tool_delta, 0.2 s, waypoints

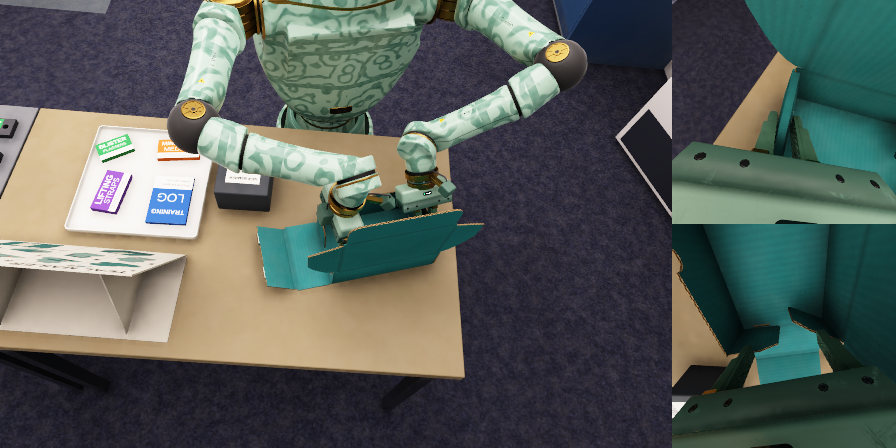R 47 901 447, -16 99 -6, 32 -1 -95, 87. L 262 938 477, 20 79 -58, -96 4 -28, 20. Base. Camera 1745, 6 88 46, 100 -6 0

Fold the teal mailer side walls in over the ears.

R500500509500500500501 L500497503505500503489 B500500500
